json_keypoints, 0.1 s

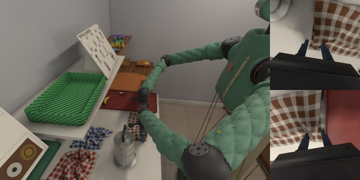R 680 -53 18, 0 0 -100, 9 -100 0, 40. L 660 183 17, 0 0 -100, 8 -100 0, 44. Base. Camera 653 843 827, 9 -84 -54, -99 -12 2
{"right": {"points": [680.0, -52.7, 137.8, 676.8, -23.2, 17.8, 682.4, -82.7, 17.9]}, "left": {"points": [660.2, 183.9, 137.3, 663.1, 151.6, 17.5, 657.8, 215.2, 17.2]}, "base": [0.0, 0.0, 0.000]}

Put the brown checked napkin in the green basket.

{"right": {"points": [680.1, -52.8, 157.4, 677.1, -23.2, 37.4, 682.7, -82.8, 37.5]}, "left": {"points": [659.8, 184.5, 156.8, 662.8, 152.4, 36.9, 657.4, 215.9, 36.7]}}
